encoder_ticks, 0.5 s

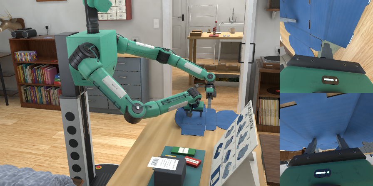R joints 47 14 -53 72 70 -71 -51, 655 22 848, 2 59 -81, -100 2 0, 70. L joints 71 25 -96 43 129 -62 0, 751 189 831, -1 -59 -80, 2 80 -59, 0. Torso joints 700. Base. Camera 686 -1646 1563, -20 92 -32, 98 20 -4
2579,2212,1449,2869,2849,1242,1468,70,2860,2335,952,2534,3511,1342,2045,0,700,0,0,2048

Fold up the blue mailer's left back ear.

2574,2207,1441,2855,2837,1253,1462,70,2812,2306,1067,2437,3606,1258,1936,0,698,0,0,2048
